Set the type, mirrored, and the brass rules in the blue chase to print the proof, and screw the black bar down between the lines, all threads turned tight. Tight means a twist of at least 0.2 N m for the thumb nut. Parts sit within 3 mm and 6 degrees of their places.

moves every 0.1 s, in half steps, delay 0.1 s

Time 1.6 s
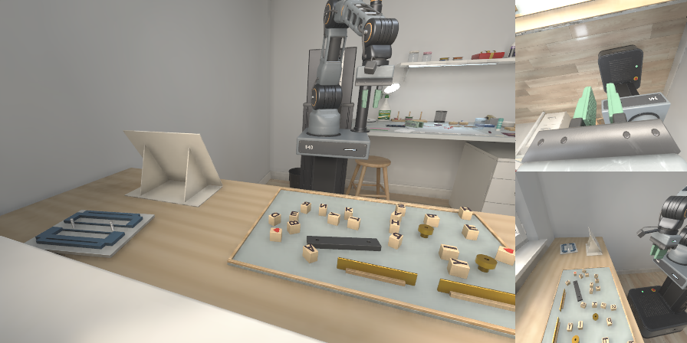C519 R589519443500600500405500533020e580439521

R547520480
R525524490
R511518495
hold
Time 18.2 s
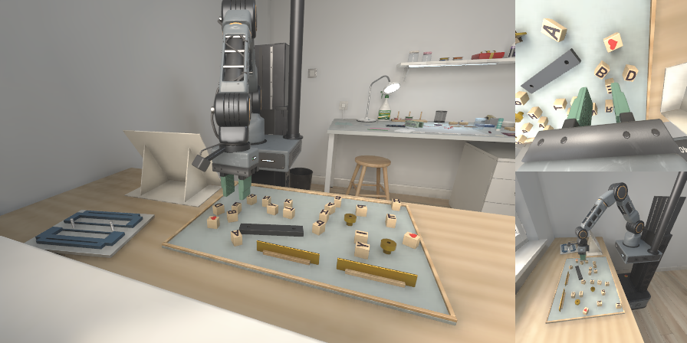C519 R494564388499600500411499546033e494458451

R599504500500510500500
R584506501500508497500
R566514502500504497500
R547524501500504500500
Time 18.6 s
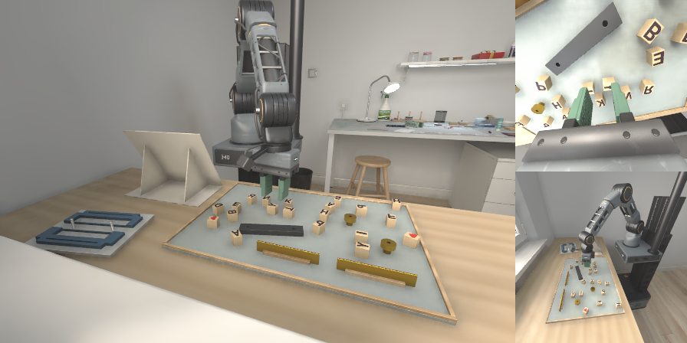C519 R515565388500600501414499552033e503460450

R527528500
R510524500
R500514500
hold
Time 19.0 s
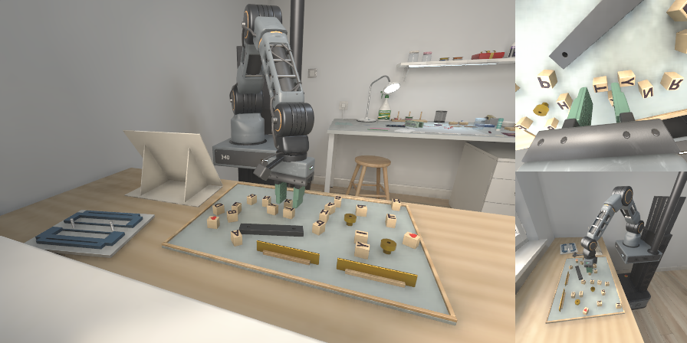C519 R520571388499600501415499553033e505463448

hold
hold
R500516500499500498500
R499532498500500497500
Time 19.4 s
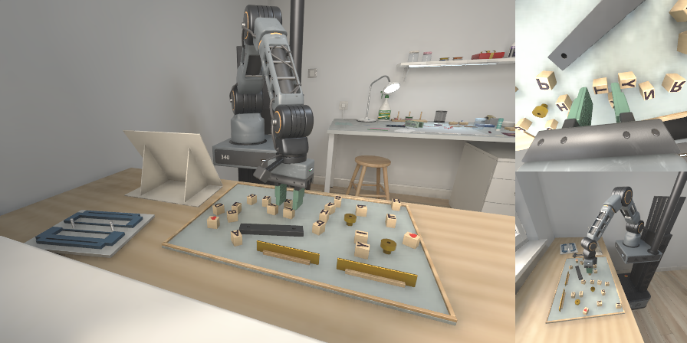C519 R520571388500600500415499553033e505463447

R499528498
R502516499500500500467
hold
hold
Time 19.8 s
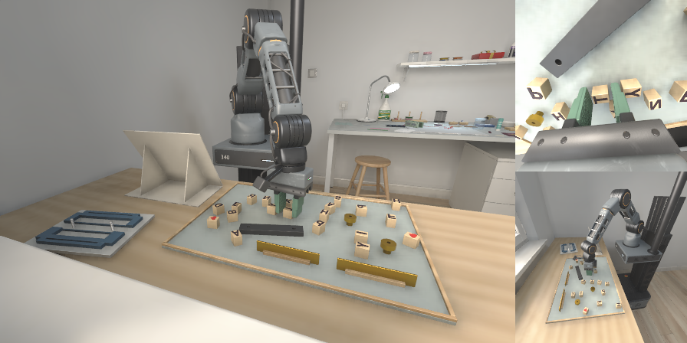C519 R520576388500600501415500553033e505466445

hold
hold
hold
R500496500
R500478500
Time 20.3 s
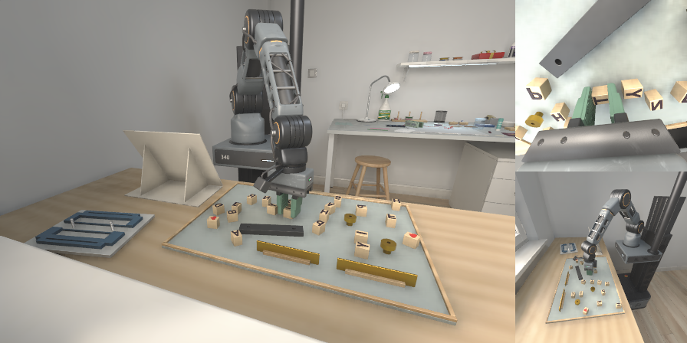C519 R520577388500600501415500553023e505466445

R494456499
R476440500500506500500
R452434498500514500500
R419456497500522500500
